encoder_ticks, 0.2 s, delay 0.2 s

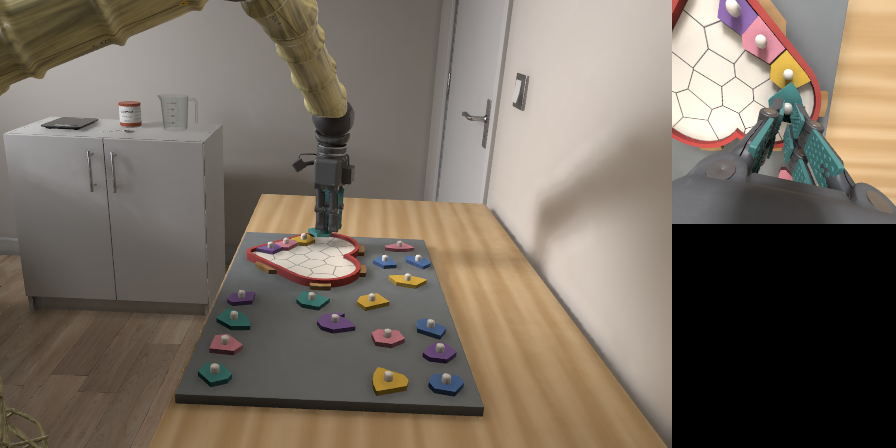R joints 119 20 35 87 -52 -53 89, 838 -148 877, -1 0 -100, 76 65 0, 12. Torso joints 615. Base. Camera 164 -1203 1310, 52 79 -33, 84 -54 4
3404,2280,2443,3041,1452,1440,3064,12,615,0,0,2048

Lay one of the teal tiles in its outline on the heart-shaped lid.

3388,2257,2440,3015,1466,1449,3135,0,616,0,0,2048
